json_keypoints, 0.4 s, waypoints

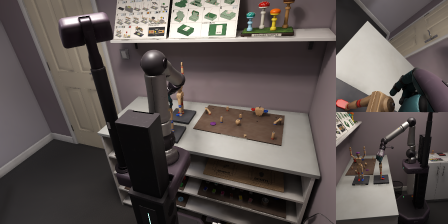R 425 143 221, 23 0 -97, 17 98 4, 25, tips 15 19 124, 15 75 126, 6 43 74, -10 41 64, -22 40 58. Base. Camera -644 -398 859, 77 39 -50, 39 -91 -10
{"arm": {"points": [396.6, 142.7, 337.6, 420.7, 120.5, 220.0, 428.5, 164.9, 221.9], "thumb": [15.1, 18.9, 124.2], "index": [15.2, 74.6, 125.5], "middle": [6.3, 43.4, 73.6], "ring": [-9.9, 41.3, 64.2], "little": [-21.8, 39.8, 58.0]}, "base": [0.0, 0.0, 0.000]}

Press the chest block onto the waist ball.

{"arm": {"points": [402.3, 137.6, 347.3, 425.9, 114.7, 229.6, 434.6, 159.3, 231.5], "thumb": [15.0, 18.5, 124.2], "index": [15.2, 74.4, 125.5], "middle": [6.0, 43.9, 74.0], "ring": [-9.9, 40.3, 65.5], "little": [-21.2, 38.7, 59.8]}, "base": [-0.1, 0.1, 0.000]}
